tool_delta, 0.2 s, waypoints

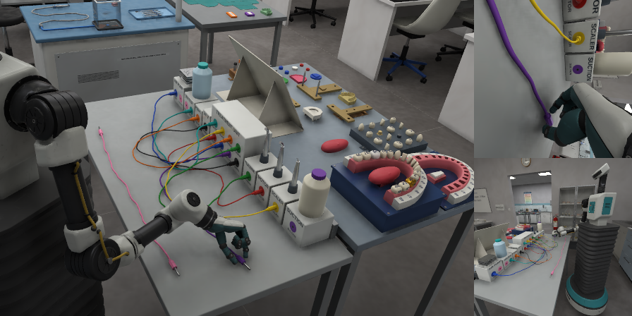R 99 1008 964, 43 71 -56, 79 0 61, 13, tips 15 27 125, 16 67 125, 6 43 74, -10 41 66, -21 39 59. Base. Camera 1022, 5 57 82, 100 -9 0

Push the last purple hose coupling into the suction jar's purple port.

R503500503500500500501t500500500i500500500m500500500r500500499l500500500 B500500500
